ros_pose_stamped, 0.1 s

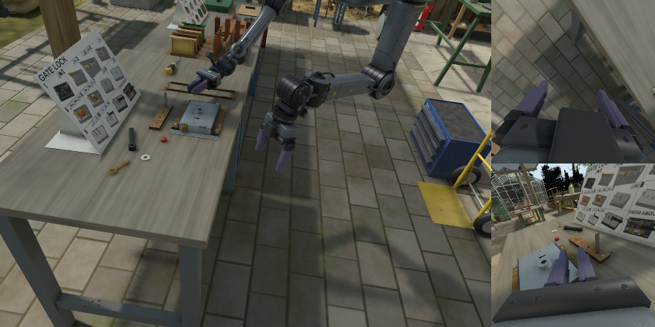R 428 -287 87, 92 34 -19, 34 -94 0, 20. L 441 253 144, 18 0 -98, 0 -100 0, 94. Base. Camera 970 837 761, -46 -61 -64, -84 54 10
right_pose: {position: {x: 0.4283, y: -0.2874, z: 0.0874}, orientation: {x: -0.759, y: -0.135, z: -0.628, w: 0.111}}
right_gripper: {position: 0.0202}
left_pose: {position: {x: 0.4406, y: 0.2529, z: 0.1435}, orientation: {x: 0.996, y: 0.000, z: 0.088, w: 0.001}}
left_gripper: {position: 0.0940}
base: {forward: 0.0000, left: 0.0000, turn_left: 0.000}

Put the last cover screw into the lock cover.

right_pose: {position: {x: 0.4321, y: -0.2894, z: 0.1259}, orientation: {x: -0.776, y: -0.099, z: -0.607, w: 0.140}}
right_gripper: {position: 0.0282}
left_pose: {position: {x: 0.4405, y: 0.2529, z: 0.1433}, orientation: {x: 0.996, y: 0.000, z: 0.088, w: 0.001}}
base: {forward: 0.0001, left: 0.0002, turn_left: 0.000}
